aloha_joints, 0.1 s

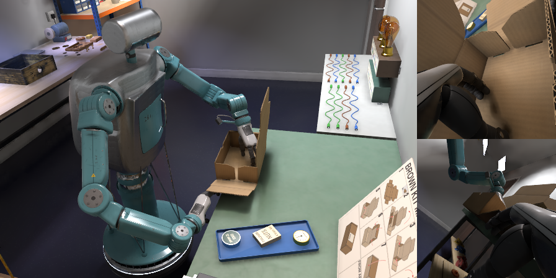R joints 29 49 -33 74 143 -69 -109, 465 -232 722, 14 71 -69, 14 68 72, 88, tips 15 -5 124, 21 99 125, 4 98 125. L joints 59 18 -52 97 41 -73 10, 550 13 777, 1 0 -100, -69 72 0, 66, tips 15 -6 125, 21 -87 125, 4 -88 125. Torso joints 193. Base. Camera 808 -1097 1582, -30 80 -52, 95 31 -8
[1.022, 0.311, -0.914, 1.691, 0.713, -1.279, 0.174, 0.69, 0.015, -0.006, 0.125, 0.021, -0.087, 0.125, 0.004, -0.088, 0.125, 0.503, 0.848, -0.571, 1.285, 2.499, -1.211, -1.899, 0.92, 0.015, -0.005, 0.124, 0.021, 0.099, 0.125, 0.004, 0.098, 0.125, 0.193, 0.000, 0.000, 0.000]

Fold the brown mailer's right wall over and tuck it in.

[1.012, 0.307, -0.923, 1.663, 0.715, -1.262, 0.158, 0.70, 0.014, -0.011, 0.125, 0.021, -0.087, 0.125, 0.003, -0.098, 0.126, 0.536, 0.927, -0.564, 1.393, 2.498, -1.197, -1.793, 0.92, 0.015, -0.004, 0.124, 0.021, 0.098, 0.126, 0.004, 0.098, 0.125, 0.193, 0.000, 0.000, 0.000]
